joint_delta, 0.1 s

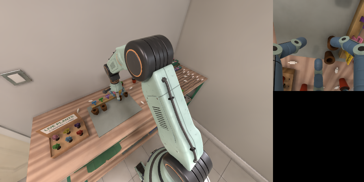R joints -3 27 94 -1 52 21, 514 28 983, 0 0 -100, 95 -31 0, 51, tips 0 -34 147, 29 17 147, -29 16 146. Torso joints 283. Base. Head -33 46. Camera 39 166 1535, 58 -38 -72, -55 -84 0

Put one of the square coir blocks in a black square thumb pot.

R447526453494521546501t500500500i499499500m501500500 B500500500
